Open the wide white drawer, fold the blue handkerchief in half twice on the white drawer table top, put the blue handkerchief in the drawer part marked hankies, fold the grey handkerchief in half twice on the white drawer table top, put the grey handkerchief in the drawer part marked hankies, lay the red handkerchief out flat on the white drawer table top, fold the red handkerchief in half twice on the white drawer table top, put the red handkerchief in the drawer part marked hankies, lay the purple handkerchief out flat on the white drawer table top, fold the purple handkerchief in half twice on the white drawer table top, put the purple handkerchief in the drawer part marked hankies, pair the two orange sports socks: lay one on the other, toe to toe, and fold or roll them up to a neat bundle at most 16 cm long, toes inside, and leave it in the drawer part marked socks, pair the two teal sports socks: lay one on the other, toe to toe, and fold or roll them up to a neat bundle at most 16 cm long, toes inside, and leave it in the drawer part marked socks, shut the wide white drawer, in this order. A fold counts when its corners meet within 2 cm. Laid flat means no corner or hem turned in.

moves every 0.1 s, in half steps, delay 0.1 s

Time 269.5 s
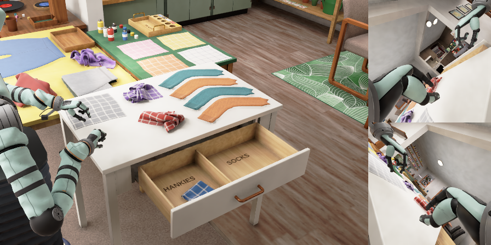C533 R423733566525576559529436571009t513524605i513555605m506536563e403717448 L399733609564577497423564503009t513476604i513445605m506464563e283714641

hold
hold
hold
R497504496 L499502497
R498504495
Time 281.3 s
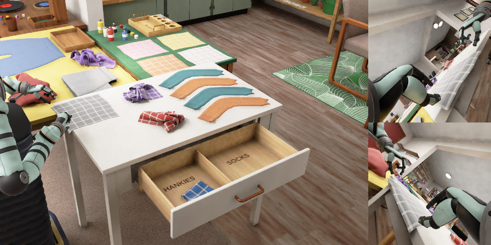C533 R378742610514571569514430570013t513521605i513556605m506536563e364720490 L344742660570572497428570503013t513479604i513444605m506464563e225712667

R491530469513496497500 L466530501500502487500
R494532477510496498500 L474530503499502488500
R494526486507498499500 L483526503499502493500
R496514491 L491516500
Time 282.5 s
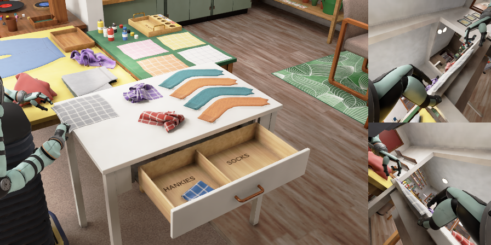C533 R377751607512564576510423563020t513516605i513562605m506536563e349724489 L341751661577564496436577503020t513483604i513438605m506464563e223718650

R503506517 L517506497
R502502519 L519504498
R501502521 L520504496
R501502521 L521502497
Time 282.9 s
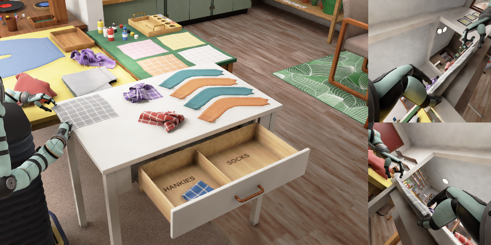C533 R378752611512564576510423563020t513516605i513562605m506536563e351726492 L346752661577564496436577503020t513483604i513438605m506464563e226720652

R501502516 L517502497
R499502511 L510502498
L504500497
L499500497
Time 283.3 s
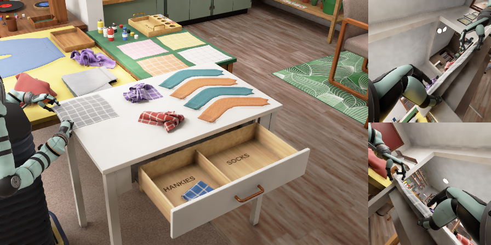C533 R379752615512564576510423563020t513516605i513562605m506536563e353727496 L349752660577564496436577503020t513483604i513438605m506464563e230722653

R498502499
R498502499
Rt500505500i500497500 Lt500497500i500503500
R497500496t500507500i500495500 L496500498t500495500i500505500
R496498494t500507500i500495500 L492500498t500495500i500505500
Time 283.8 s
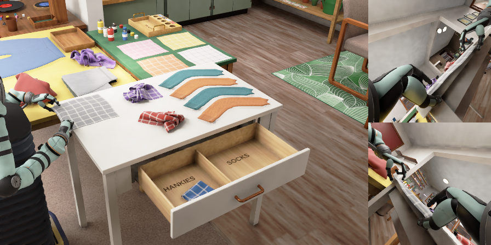C533 R379752615512564576510423563018t513518605i513561605m506536563e354727496 L350752660577564496436577503018t513482604i513439605m506464563e230722654

R497498492t500506500i500495500 L490500497t500496500i500505500
R497498492t500505500i500495500 L492498498t500496500i500505500
R497498492t500505500i500495500 L491498500t500496500i500505500
R496498494t499505500i500494500 L491500500t500496500i500505500
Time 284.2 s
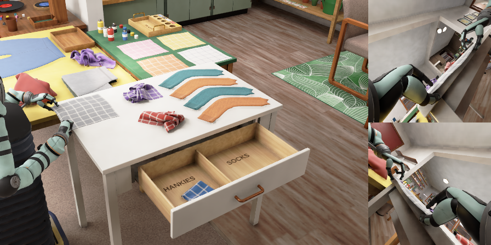C533 R378751614512564576510423564008t513525605i513556605m506536563e353727495 L348751660577564496436577503011t513478604i513444605m506464563e229722653

R496500494t500506500i501494500 L492500498t500496500i501505500
R497500492t500506500i501494500 L492498498t500496500i501505500
R497498492t500506500i501494500 L492498498t500496500i501505500
R497498492501502498500t500506500i501494500 L492500498t499496500i500505500
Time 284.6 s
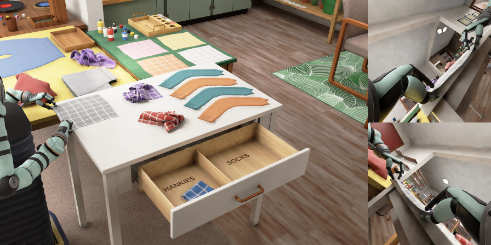C533 R378751612512564576510423563000t513531605i513549606m506536563e353726494 L347751660577564496436577503003t513473604i514450606m506464563e227721653

Rt500506499i501494499 Lt499496500i500505500
R496502498500500500500t500507499i501493498 Lt500496500i501506499
R498502499i500495499 Lt500495500i501506499
Rt500510497i501490497m500500499 Lt500495500i501506498
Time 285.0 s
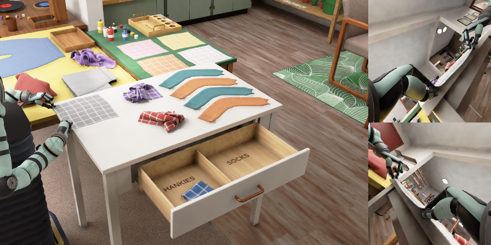C533 R378750612513564576510423563000t513534606i514546606m506536563e352726493 L346751660577564496436577503000t512469605i514456606m506464563e227720653

Rt501518494i503482493m500500497 Lt500494500
Rt502523492i504478491 Lt501494498
Rm500500497 Lt502485495i502511495m500500498
Rm500500497 Lt502478492i503517492m500500497
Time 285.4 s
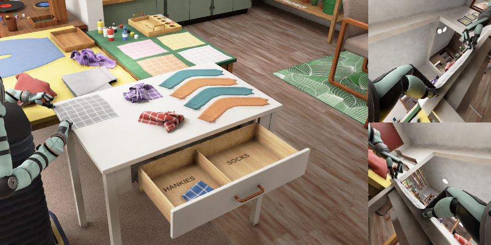C533 R378750612512564576510423563000t512535606i514545606m506537560e352726493 L346751660577564496436577503000t512470606i514459605m506464563e227720653

Rm500500497 Lt502476491i503518491
Lm500500497
Rt502522492m500500497 Lm500500497
R498500499 L498498499
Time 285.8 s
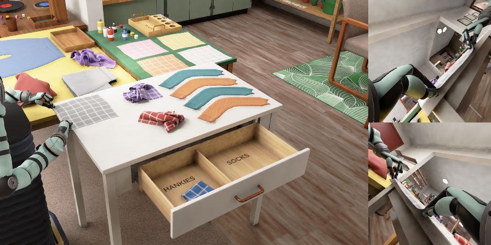C533 R378750612512564576510423563000t513535606i514545606m505538558e352726493 L346751660577564496436577503000t512469606i515459605m506464559e227720653

R500488500495504502500 L500488500500498504500m500500497
R501476503490508502500m500500498 L502476501499496511500
R501472503488508501500m500500498 L504472500498496513500m500500497
R500470504487508503500m500500498 L506470501499494511500
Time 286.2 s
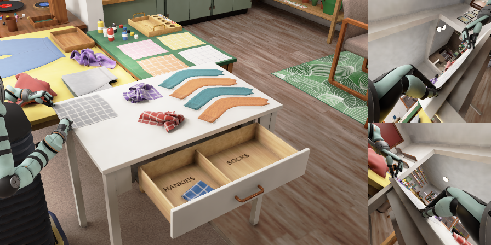C533 R379748612514567573513426566000t513535606i514545606m505538555e355725492 L347748661574567497433574502000t512469606i515459605m506464556e226718657

R503470504489508504500m500500498 L506470501501494512500m500499498
R501472503490508502500 L504472500501496512500
R500484500493506501500e545492518 L500484500
R498496499 Lm500499499
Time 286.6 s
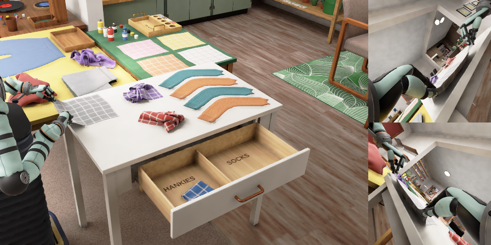C533 R380741613517573566518432571000t513535606i514545606m505538553e364722493 L348741661567574500426567499000t512469606i515459605m506463553e228713669

hold
hold
hold
R504494502495504502500 L504494502499496506500
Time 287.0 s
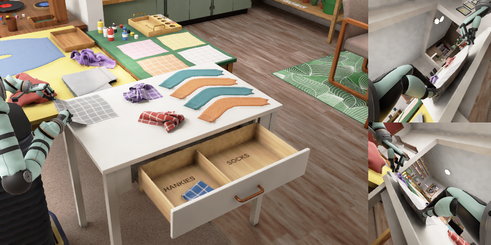C533 R380740613518574565519433572000t513535606i514545606m505538553e365721493 L348740661567574500426567499000t512469606i515459605m506462553e228713669

R510486507489508504500 L511486505499492511500e546484565
R516480513486512506500 L518480509498490517500e560476581
R519476516480514508500 L522474513498490521500e570476584
R520472519478514509500 L522472513499490524500
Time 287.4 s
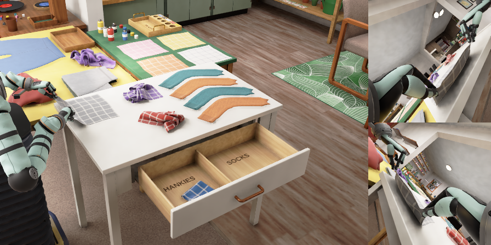C533 R382738615519579558525439575000t512535606i514545606m505538553e371721496 L351738663561579503421561495000t512469606i515459605m506462553e233709678

R521472517478516509500 L522472513499488524500
R521472517478516509500 L522474513499488524500
R521472517478514509500 L523474512496490525500
R522474518478514509500e551488577 L524474514496490525500
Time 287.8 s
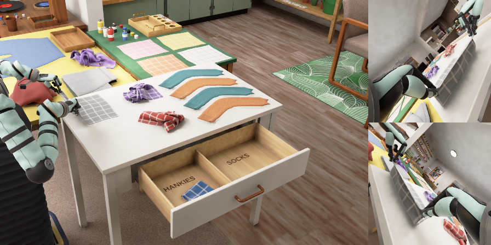C533 R387732619518589542538454580000t512535606i514545606m505538553e380721508 L356732667546589506412546487000t512469606i515459605m506462553e246706691

R524474519477514511500e547486580 L526474515496490525500
R524476519477514511500 L526476515496492525500
R524482519479514512500 L526482515495492524500
R525486517478512513500 L526486515495490524500
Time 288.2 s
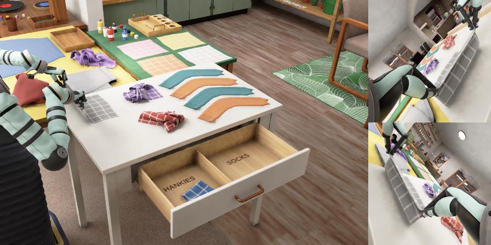C533 R393726623514596525550471582000t512535606i514545606m505538553e388720524 L362726670528596506406528479000t512470606i515459605m506462553e261702699

R525490517478512513500 L526490515495490524500
R525492517479514514500 L528494516492492525500
R526494520479514514500 L530494517492492525500
R528498521479512514500 L530496517493490523500
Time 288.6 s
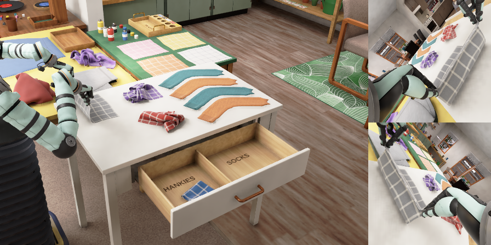C533 R400724627503600506561493579000t512535606i514545606m505538553e394716541 L369724675507600501405507471000t512469606i515460605m506462553e279696703

R529500519481512515500 L530500517493490523500
R529506519481514515500 L531506518493490523500
R530514520481514515500 L533514519491490522500
R530518520483514516500 L532520521491490522500
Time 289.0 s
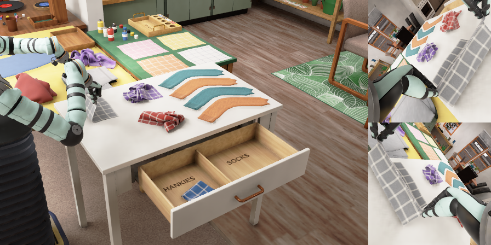C533 R405725631493599493567510573000t512535606i514545606m505538553e396712549 L375725679491600496407490465000t512470606i515460605m506462553e289693704

R529522519485514517500 L530524520492492521500
R528524516487510513500 L527524518494494517500
R524524514490504511500 L525524517495496515500
R522526513491502509500 L524526514494498513500
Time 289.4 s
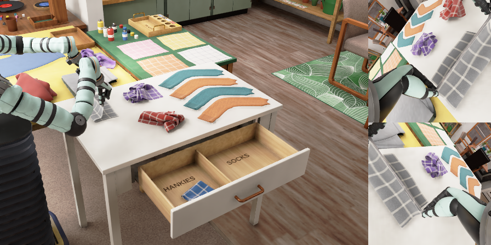C533 R412730636479596482571528564000t512535606i514545606m505538553e398707557 L381730684475596489412473460000t512469606i515460605m506462553e299691702

R521528512492500507500 L522528513495500511500t502476491
R519530512494500508500 L521530512497500510500
R517530511494502508500 L519528512497500510500
R516526508495502506500 L517524511496500507500
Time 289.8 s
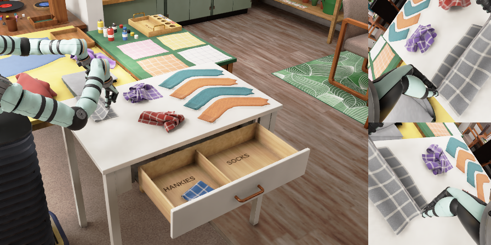C533 R417736640472593475569538561000t512535606i514545606m505538553e397704563 L387736687466593484416462461000t512469606i515460605m506462553e306692699

R513524506496500504500 L513524509497498505500
R511522505496500504500 L512522508498498504500t503480492
R509520504498500504500 L510520507498500504500
R507518504498500504500 L508520506498500504500
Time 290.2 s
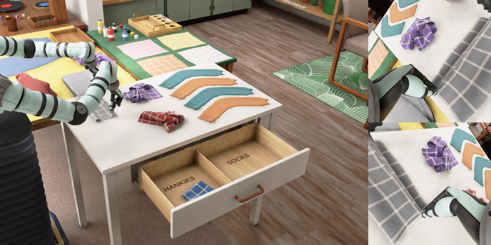C533 R421741642467590471568544559000t512535606i514544606m505538553e397702568 L391741690461590481418457462000t510465605i515460604m506462553e312693696

R506518501496500503500 L507518504500500504500
R504514497 L504512500
R499508497499500502500 L500508500499500502500
R496502496
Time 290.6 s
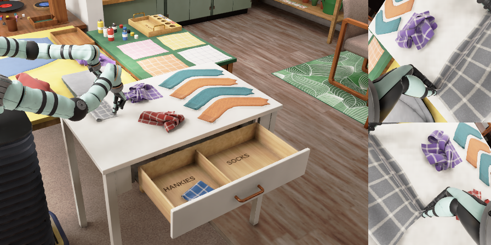C533 R424746644465588469567547558000t512535606i514544606m505538553e396700571 L393746691458588480420453462000t510465605i515460605m506462553e315693693

hold
L496498496
hold
hold
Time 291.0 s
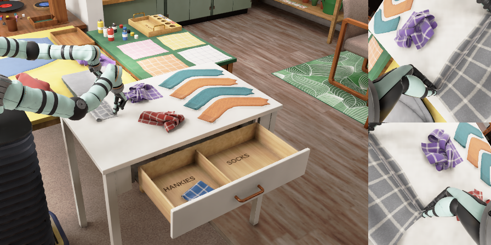C533 R424746644464588469566547558000t512535606i514544606m505538553e396700572 L393746691457588480420453463000t510465605i515460605m506462553e316693692

R491488491501500498500 L492490494501500498500
R486480488 L487480491502500496500
R481472484502500496500 L483472489503500495500
R479466483504500496500 L480468486503500495500
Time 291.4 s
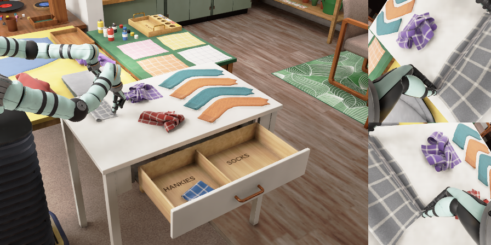C533 R423743643465589470567546558000t512535606i514544606m505538553e396700571 L392743691459589481419455462000t510465605i515460605m506462553e314693694

R478466482504500496500 L479468485503500495500
R478470482502500496500 L479470485502500496500
R478472482501500498500 L479470485502500496500
R478472482502500496500 L477470484502500496500
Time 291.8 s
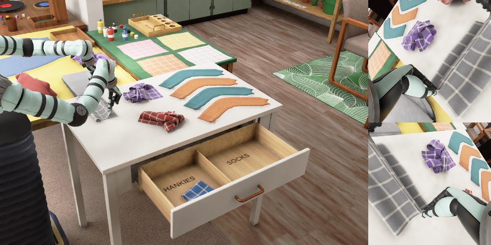C533 R419737641469591473569541560000t512535606i514544606m505538553e397703566 L388737688462591483417459462000t510465605i515460605m506462553e309692697

R476472481504500497500 L477472484502500496500
R476476481503500499500 L477474484502500496500
R480482486501500498500 L482482487
R487490491 L488492492
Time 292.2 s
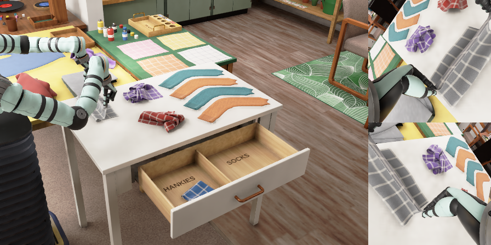C533 R415731638471592475570538561000t512535606i514544606m505538553e398704562 L384731685465593484416462461000t510465605i515460605m506462553e305689700

R497504496496500503500 L498504499498500504500
R505514503495500506500 L507516504497500505500
R511524505494500508500 L513526506496500507500
R513528506495500506500 L514528507496500509500
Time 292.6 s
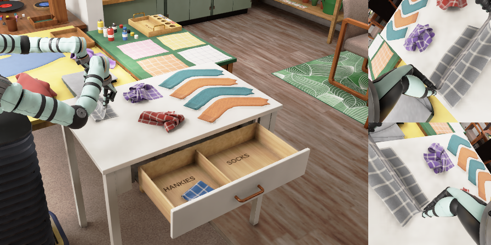C533 R416734639468590472568543559000t512535606i514544606m505538553e398703564 L385734686462591482418458462000t510465605i515460605m506462553e307690699

R511528505495500506500 L513528506496500507500
R507524504495500506500 L511526505499500506500
R505522503 L509522504500500504500
R505520503499500502500 L507520504499500502500
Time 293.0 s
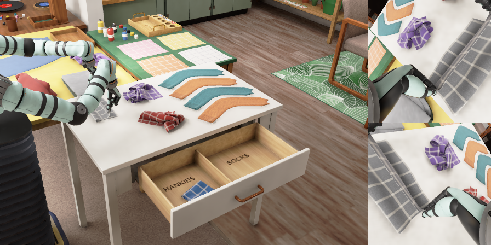C533 R418739640464588468566548558000t512535606i514544606m505538553e397702567 L388739687457588481420453463000t510465605i515460605m506462553e311691697

R504518500498500504500 L505518503499498502500
R504516500 L505518503499498502500
R503516499499500502500 L506516501498500504500
R503514499497500501500 L504514500
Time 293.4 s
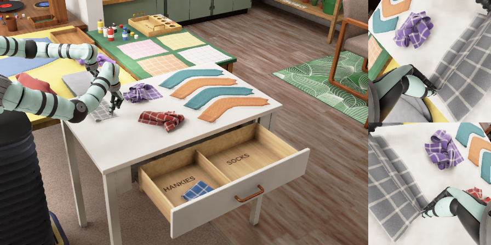C533 R421744642462587467565550557000t512535606i514544606m505538553e396701570 L390744689455587479421450463000t510465605i515460605m506462553e313693695

R501510498497500501500 L503510499
R496506496499500502500 L500506500500500500500
R494502495
L496500496500500500500i502513493
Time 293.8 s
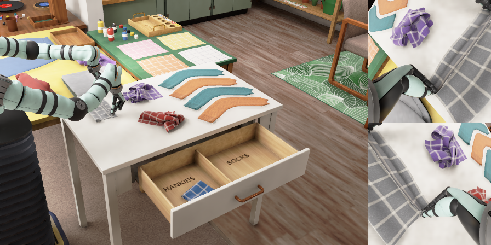C533 R422746642461586466565551556000t512535606i514544606m505538553e395700572 L391746689454586479422449464000t506460603i516466602m506462552e316693693

hold
L496498498i501506497
Lt507491497
hold
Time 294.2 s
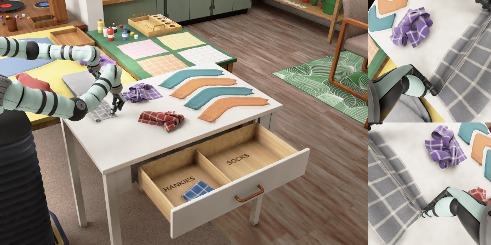C533 R422746642461586466565551556000t512535606i514544606m505538553e395700572 L391746689454586479422449464000t507455601i516471600m506461552e316693693

hold
R494496495t503521492i503480491 Lt507492497i501505497
Rt502512496i502488495m500500502 L497496496t507499500i500497501m500500502
R496496494t501495500i500503499m500499506 L496494498t506513503i497482505m500501504
R496496494t501489499i498511499m500498507 L496494498t505517503i497475506m500502509
R496494496t501487498i498513499m500499506 L499496497t505521503i497476505
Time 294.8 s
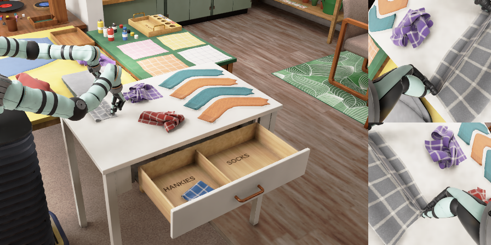C533 R422746643461586466565551556000t512534606i515545606m505538555e395700572 L391746689454586479422449464000t507456601i516469600m506461554e316693693

R497494496m500500502 L501496498t506526504i496470505
R499496497t500495499i499505500m500500502 L502496501t509530505i494466506m500500503
R503496499t500498500i500501500m500500502 L505498503t511534505i494462506
R505496503 L509498504t512527503i495471503
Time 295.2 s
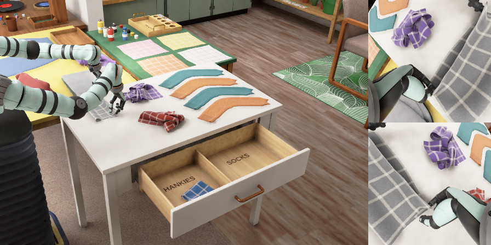C533 R423745643461586466565551556012t513522604i513557605m505537561e396699573 L392745690454586479422449464000t507467601i515455602m506463562e317692692

R507496504 L511496505t501501501i500501501
R508494502 L511494505t497491501i502512501
R506492501504500497500 L509494504502500496500t496489500i502514500
R504486500507500495500 L507486504504500491500
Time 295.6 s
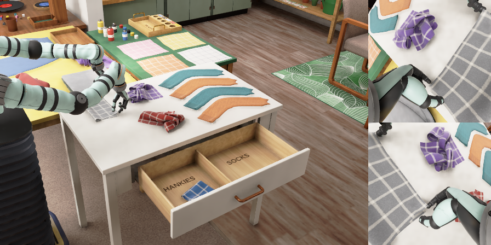C533 R426745645461586466565552556013t513522604i513557605m505536562e396695576 L395745692453586478422449464023t515485605i511436606m506463563e320691691

R503478499509502491500 L505478503506500487500t499496500
R501470498510502489500 L505470503506500487500t499498500i500501500
R501468498509500491500 L505468503505500489500
R499480497505500494500 L502478501502500492500
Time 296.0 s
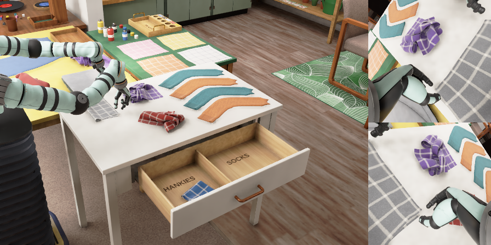C533 R429741647467590471568544559013t513522604i513557605m505536562e397695575 L398741694460590482418456462013t513478605i513443605m506463563e319690692

R496492496
hold
hold
hold
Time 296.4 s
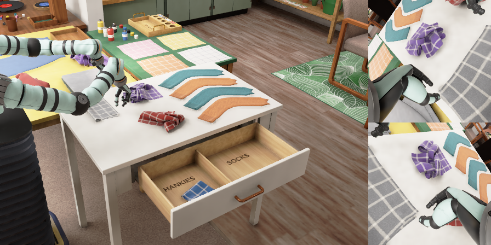C533 R430739648469591473569541560013t513522604i513557605m505536562e398695574 L399739694463591483417459462012t513478605i513443605m506463563e318689693

hold
R493496492
hold
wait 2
R486498493504492502500 L492498494504498497500
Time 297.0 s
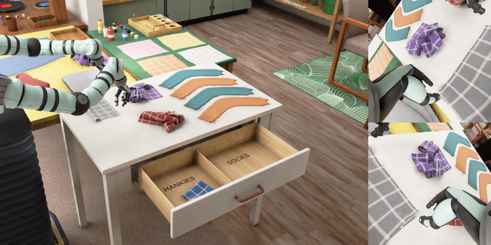C533 R430738648469591473569541560013t513522604i513557605m505536562e398695574 L399739694463591483417459462012t513478605i513443605m506463563e318689693

R478498491511484501500 L487498489505498494500
R471498490515478501500 L483496485505498489500
R465496489517472502500 L482496482507496486500
R464496491517468502500 L481498484509496487500
